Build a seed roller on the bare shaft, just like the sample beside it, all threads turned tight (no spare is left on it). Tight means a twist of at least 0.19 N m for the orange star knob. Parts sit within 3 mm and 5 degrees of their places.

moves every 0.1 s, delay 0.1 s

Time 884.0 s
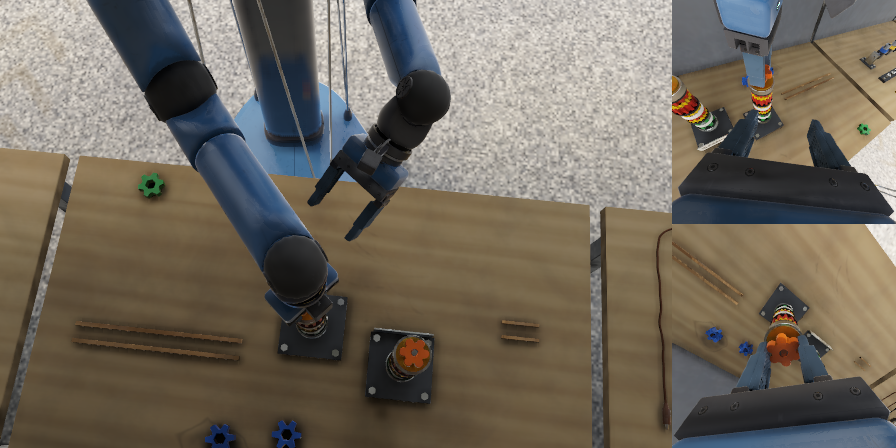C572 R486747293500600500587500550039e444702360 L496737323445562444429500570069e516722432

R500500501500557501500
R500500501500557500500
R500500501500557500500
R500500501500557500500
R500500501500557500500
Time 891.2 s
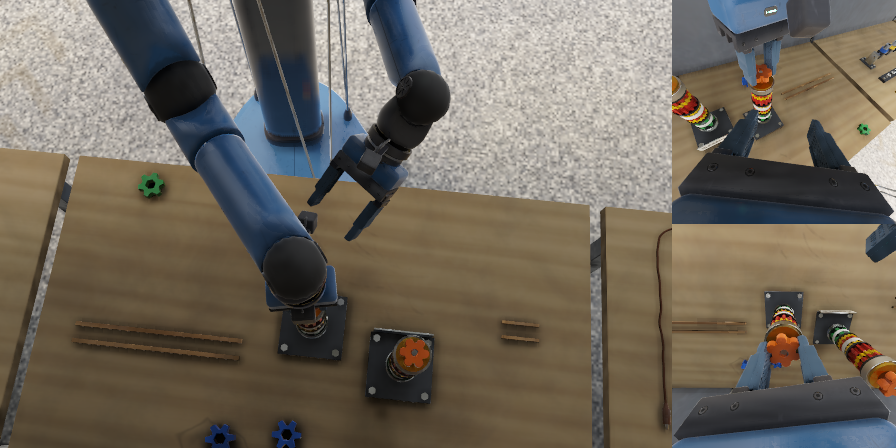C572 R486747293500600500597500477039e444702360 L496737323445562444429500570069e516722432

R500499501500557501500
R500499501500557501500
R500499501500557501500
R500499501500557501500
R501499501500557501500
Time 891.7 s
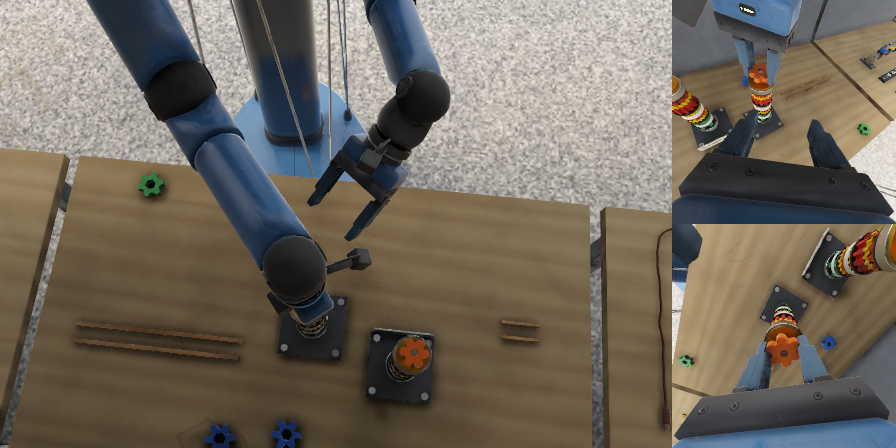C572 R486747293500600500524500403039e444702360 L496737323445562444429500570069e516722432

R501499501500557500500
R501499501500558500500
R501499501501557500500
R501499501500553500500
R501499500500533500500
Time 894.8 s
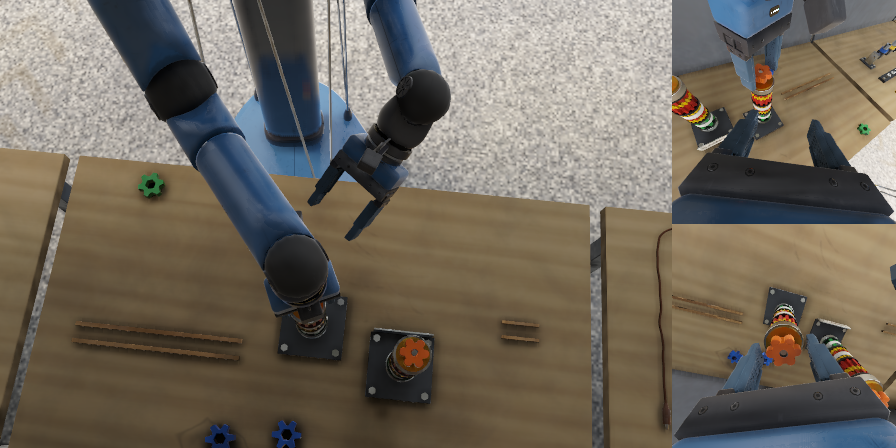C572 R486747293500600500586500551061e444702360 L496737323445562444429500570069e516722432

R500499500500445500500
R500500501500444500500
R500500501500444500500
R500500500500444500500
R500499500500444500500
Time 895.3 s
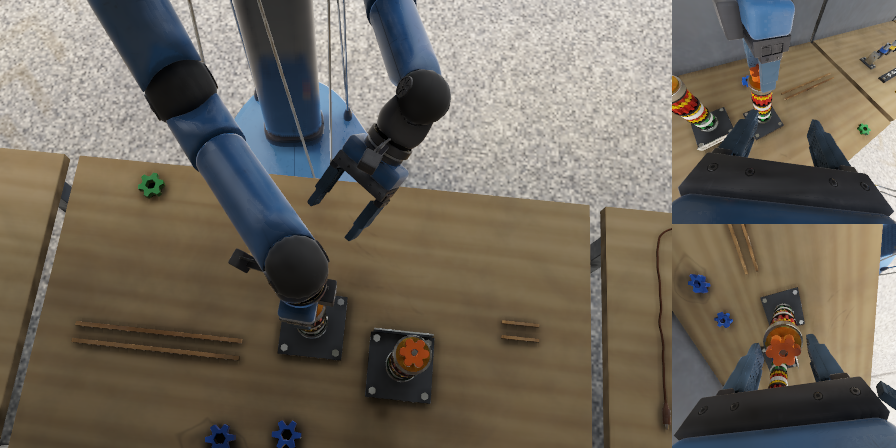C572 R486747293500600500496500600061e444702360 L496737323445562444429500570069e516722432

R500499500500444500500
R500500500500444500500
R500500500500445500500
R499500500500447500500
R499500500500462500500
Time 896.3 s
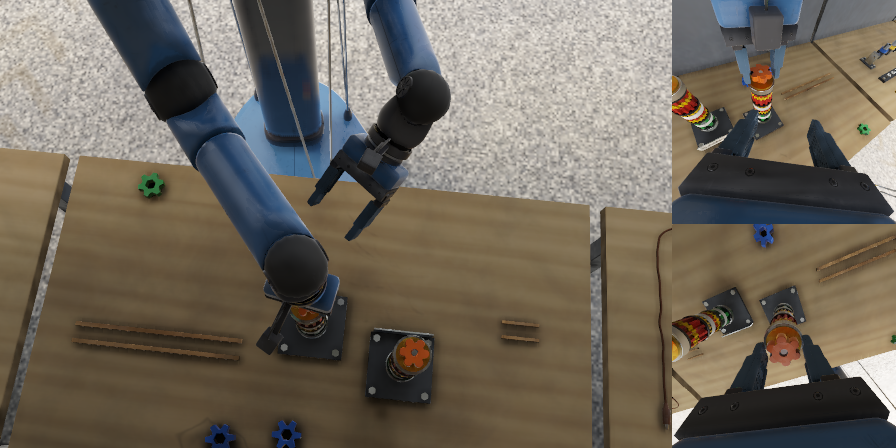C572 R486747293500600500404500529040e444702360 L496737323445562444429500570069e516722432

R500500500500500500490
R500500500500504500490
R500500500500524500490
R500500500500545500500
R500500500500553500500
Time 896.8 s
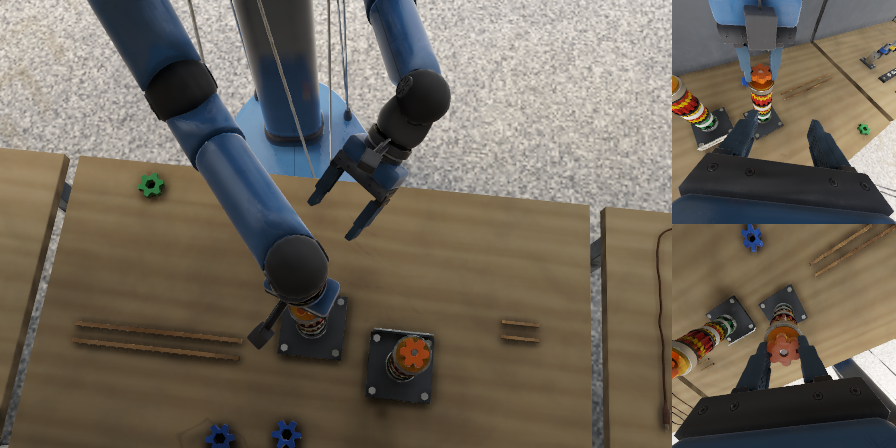C572 R486747293500600500427500568039e444702360 L496737323445562444429500570069e516722432

R500500500500555500500
R500500500500556500500
R500500500500555500500
R500500500500555500500
R500500501500556500500
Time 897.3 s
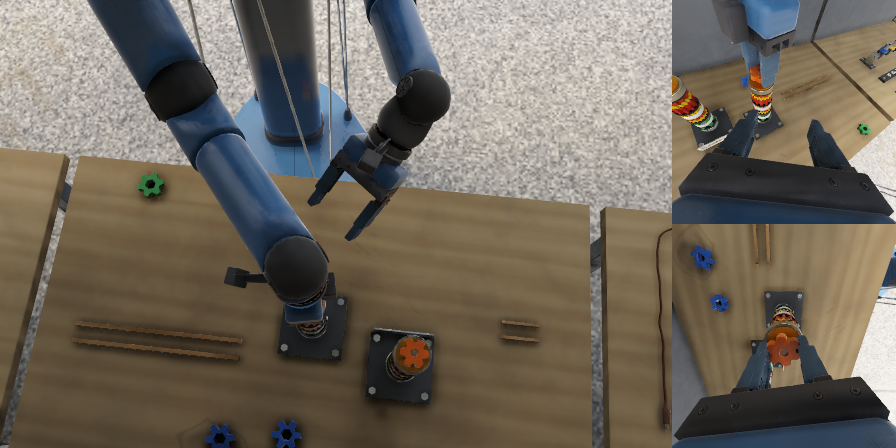C572 R486747293500600500512500599039e444702360 L496737323445562444429500570069e516722432

R500500501500556500500
R500500501500555500500
R500500501500555500500
R500500501500555500500
R500500501500555501500
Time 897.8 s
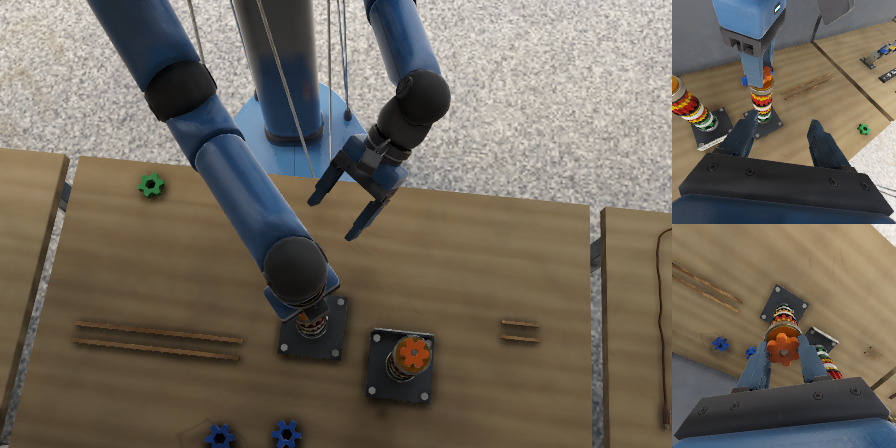C572 R486747293500600500596500528039e444702360 L496737323445562444429500570069e516722432

R500500501500556501500
R500500501500556501500
R500500501500555501500
R500500501500555501500
R500500501500555501500
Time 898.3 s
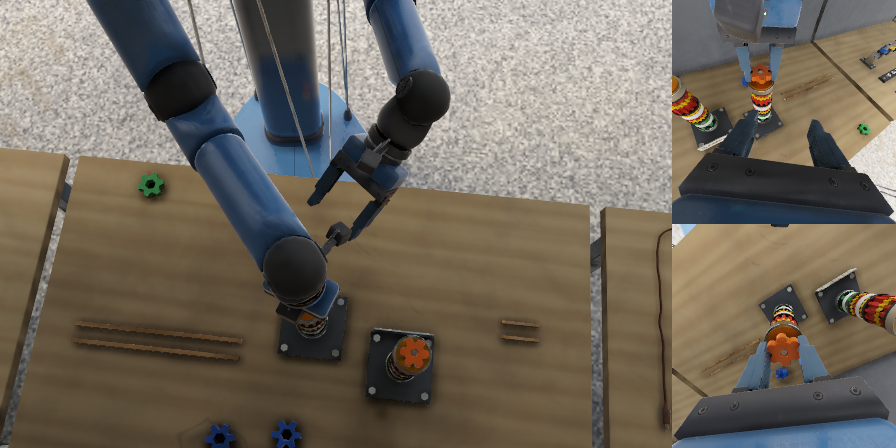C572 R486747293500600500578500438039e444702360 L496737323445562444429500570069e516722432

R500500501500555501500
R501500501500553501500
R501500501500540500500
R501500501500527500500
R501500501500521500500
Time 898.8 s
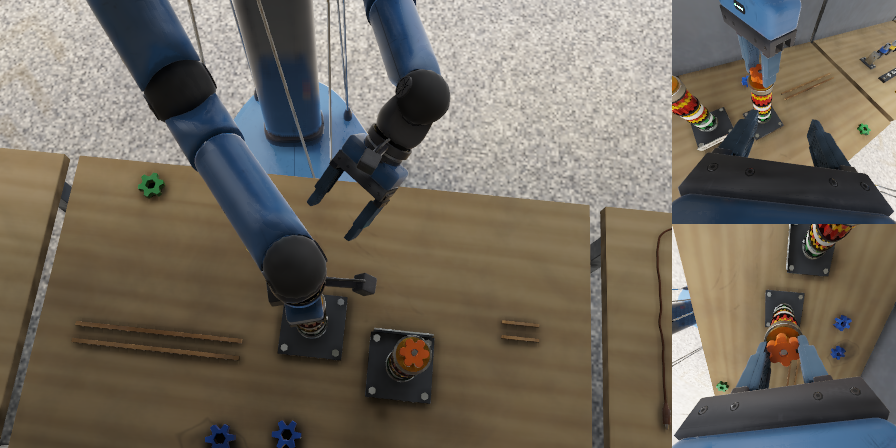C572 R486747293500600500507500400039e444702360 L496737323445562444429500570069e516722432

R501500501500520500500
R501500501500520500500
R501500501500518500500
R500500500500513500500
hold
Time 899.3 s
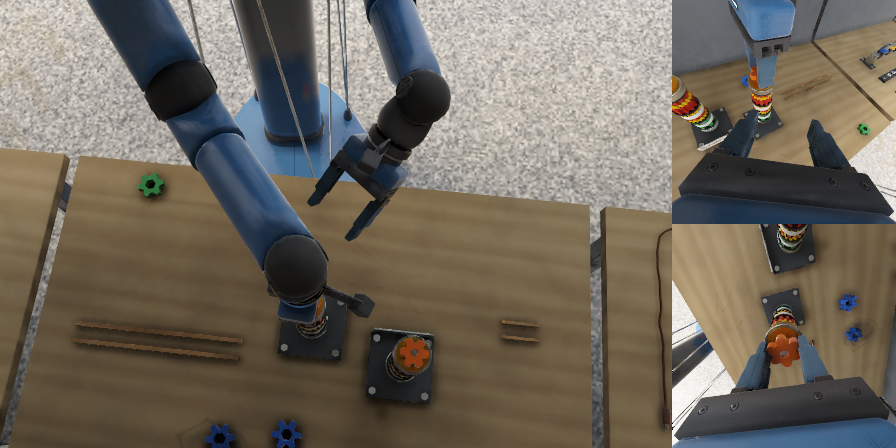C572 R486747293500600500479500402040e444702360 L496737323445562444429500570069e516722432

R499500501
hold
R499500501501505500522
hold
hold
hold
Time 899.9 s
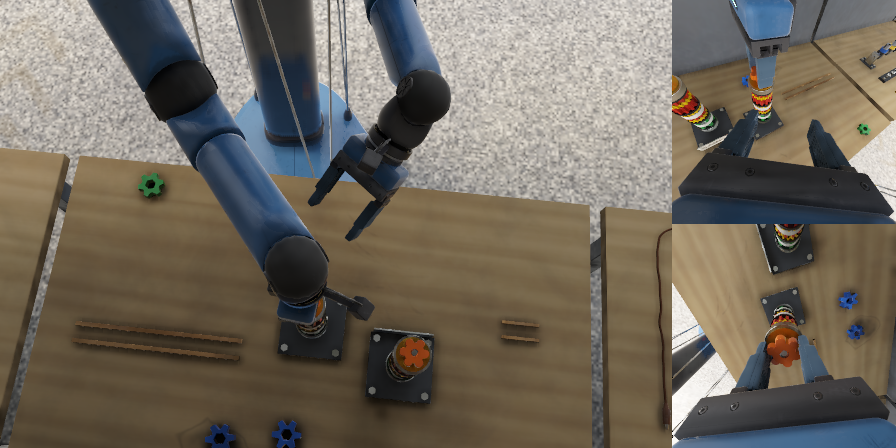C572 R486747293500600500478500402040e444702360 L496737323445562444429500570069e516722432

hold
hold
R500499500
R501495500
R500489500
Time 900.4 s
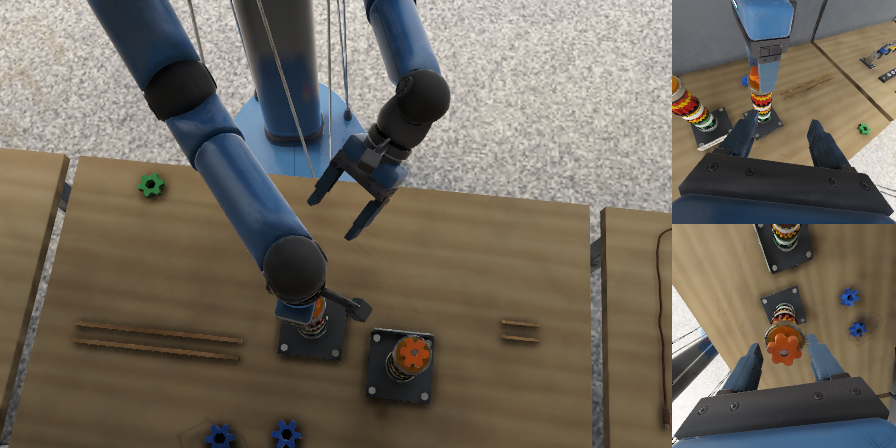C572 R486747293500600500475500403062e444702360 L496737323445562444429500570069e516722432

R496481503499500500500
R490477508497500499500
R480483517493500496500
R470492525490500493500
R465500529488500492500
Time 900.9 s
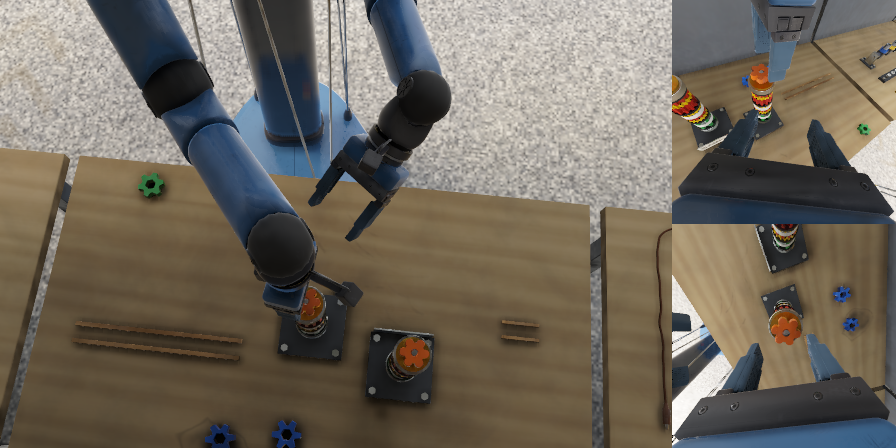C572 R478738300506599490475492404062e437711369 L496737323445562444429500570069e516722432

R466504528487500492500
R470505524489500494500
R477505519492500495500
R485504512495500497500
R490503508498500499500
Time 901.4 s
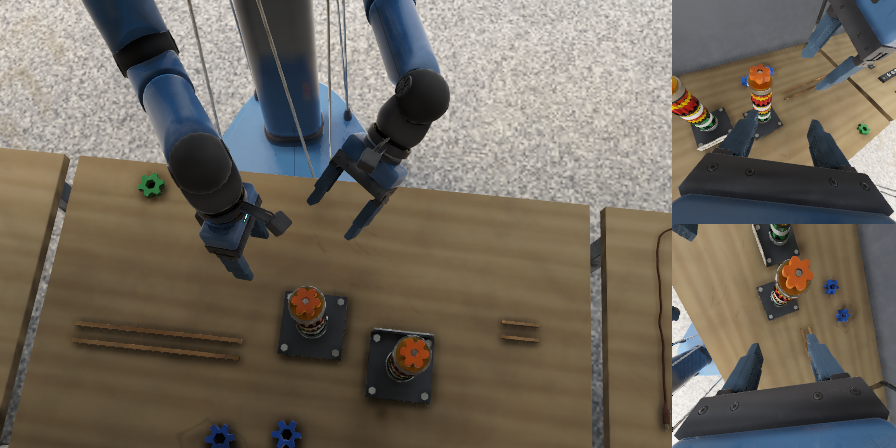C572 R464740312517594472473477406062e422722391 L496737324445562444429500570069e516722432

R494502505499500499500
R497501503
hold
R499500500
hold
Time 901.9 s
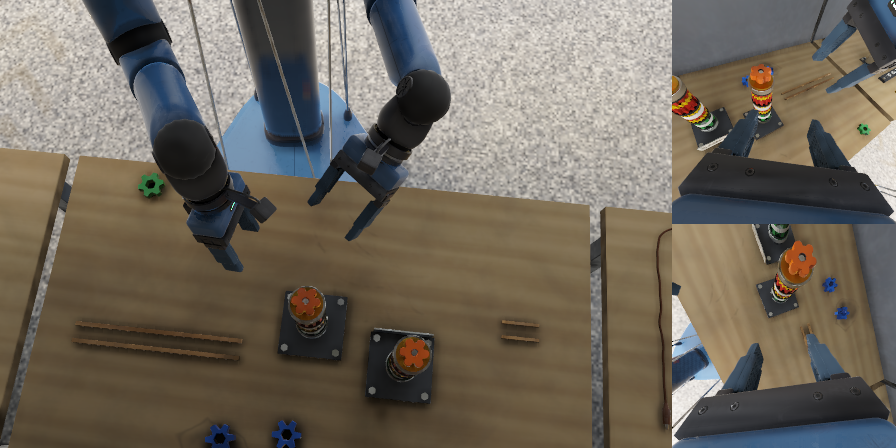C572 R462741313518594471473477407062e420723394 L496737323445562444429500570069e516722432

hold
hold
hold
hold
hold
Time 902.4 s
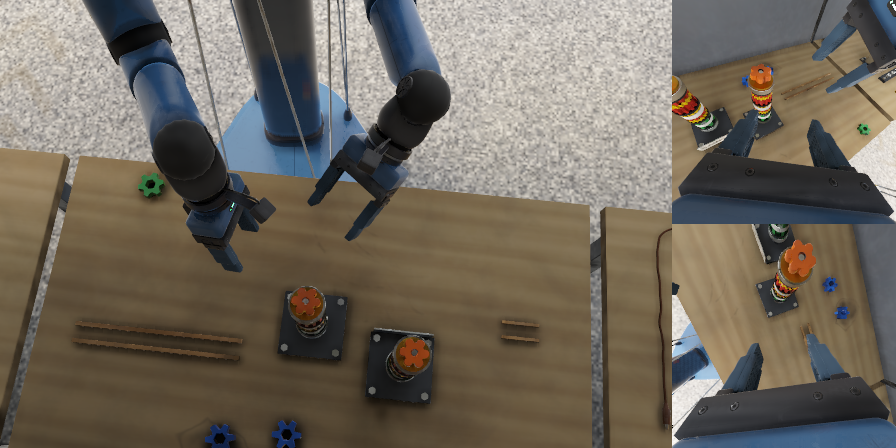C572 R462741313518594471473477407062e420723394 L496737323445562444429500570069e516722432

hold
hold
hold
hold
hold
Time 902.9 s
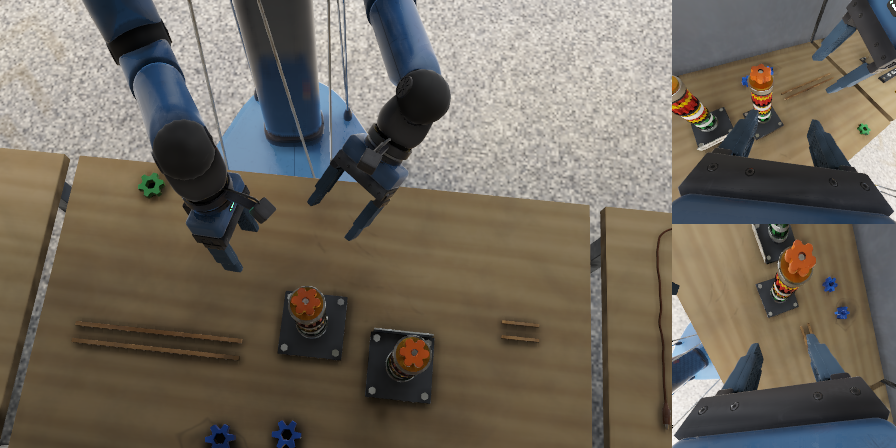C572 R462741313518594471473477407062e420723394 L496737323445562444429500570069e516722432

done
